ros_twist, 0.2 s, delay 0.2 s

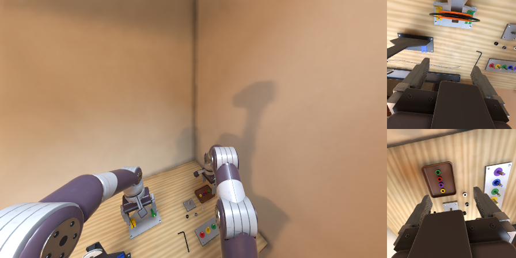R 494 -378 128, -1 0 -100, -100 -9 1, 94. L 414 14 249, 0 0 -100, 0 -100 0, 94. Base. Camera 25 -42 820, 80 -39 -45, -44 -90 0

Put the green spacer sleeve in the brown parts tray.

finished: true
